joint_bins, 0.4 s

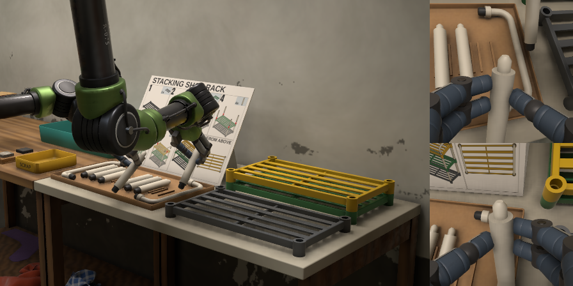R joints -12 2 94 51 -67 67, 579 -18 111, 57 23 -78, 24 -96 -11, 14, tips 0 -14 143, 12 17 146, -12 16 146. L joints -9 -21 114 55 -67 60, 437 59 110, 60 -25 -76, -26 -96 12, 13, tips 0 15 143, 12 -16 145, -12 -16 146. Torso joints 672. Base. Camera -673 -1201 541, 73 65 -22, 67 -75 1

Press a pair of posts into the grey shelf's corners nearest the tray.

148 115 126 171 135 43 1 128 128 128 128 128 128 128 128 128 97 116 118 172 178 54 0 128 128 128 128 128 128 128 128 128 128 128 128 128
